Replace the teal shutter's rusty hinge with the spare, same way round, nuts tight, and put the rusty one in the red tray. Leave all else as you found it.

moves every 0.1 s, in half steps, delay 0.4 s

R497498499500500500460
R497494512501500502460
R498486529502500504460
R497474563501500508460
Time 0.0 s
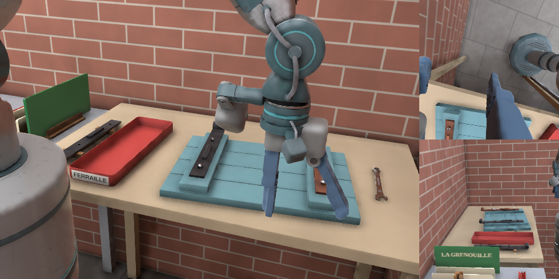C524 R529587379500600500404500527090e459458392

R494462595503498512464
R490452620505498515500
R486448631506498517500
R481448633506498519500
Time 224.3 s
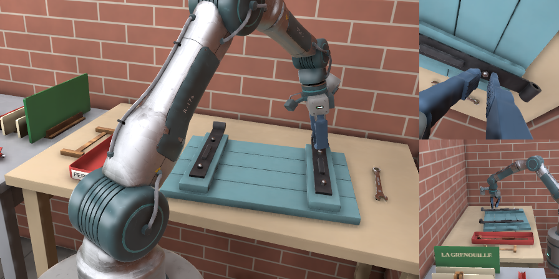C524 R581612498523597496497505600017e508514432

R494494492475400527500
R494494492476400530500
R495496489478400534500
R495498489481400535500
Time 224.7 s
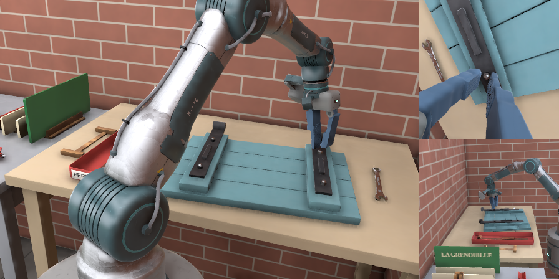C524 R580613497515598487429520568017e510518436

R496498491484400538500
R499500492487400539500
R501504493488402541500
R501506493489402544500
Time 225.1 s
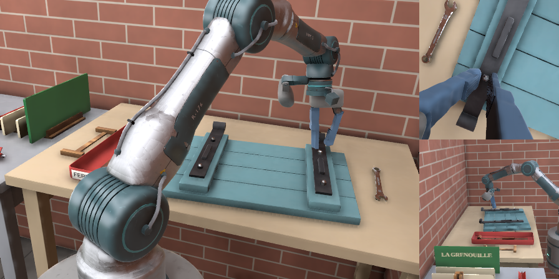C524 R579612495506597477400506499017e514522440

R503508492492406545500
R504506494495424537500
R500502496497446528500
R499504498498470514500
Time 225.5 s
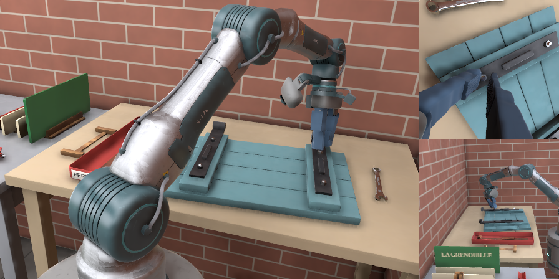C524 R579613494497595469429476434017e518529443

R499508498500490504500
R498510501
R497508499500500500494
R498508501
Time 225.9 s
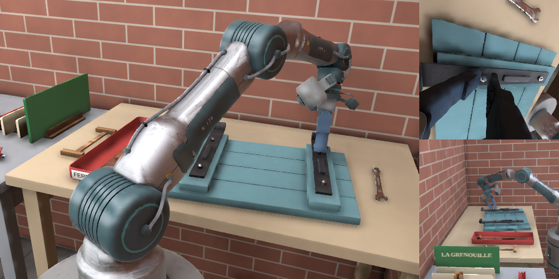C524 R580615493491592462477461411017e523536447

R498510501
R498510501
hold
hold
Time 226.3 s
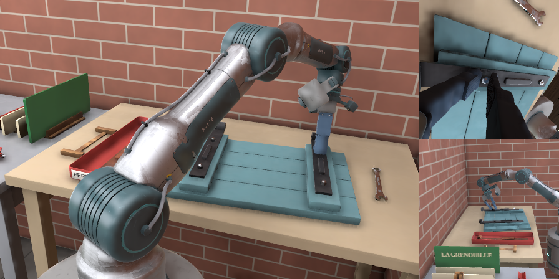C524 R580616493491592462479461410015e523538448

hold
hold
R496506502502522499500
R495506502502544499500
R493506503500568500500
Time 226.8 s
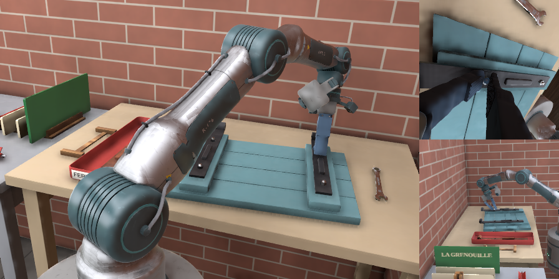C524 R580617493491592462479461410011e524539449

R492506506500588500500
R492506506500598500500
R494506507500598500500
R495506509500598500500
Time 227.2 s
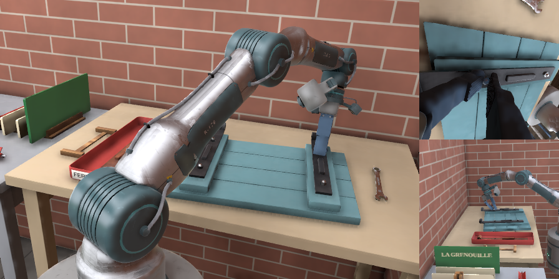C524 R580617493483592465461461417011e526541448

R497506508500600500500
R497506508500600500500
R499506507498600501500
R501506506498598501500
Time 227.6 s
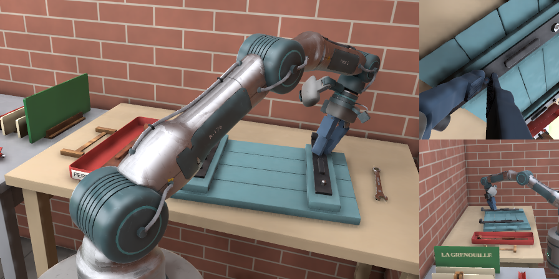C524 R579617495464592483417460460011e531542444

R501506506498598501500
R502506505500598500500
R501508502500600500500
R501508502498600501500
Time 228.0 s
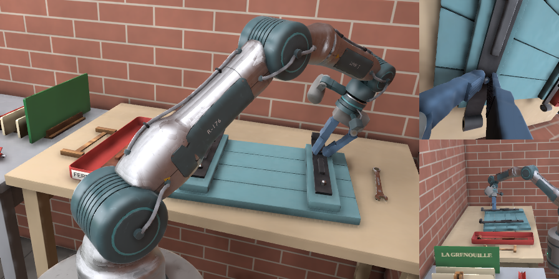C524 R579617496461592511412460525011e531533435

R500508500498598501500
R498508501499596503500
R498508501499594503500
R497508499501586502500
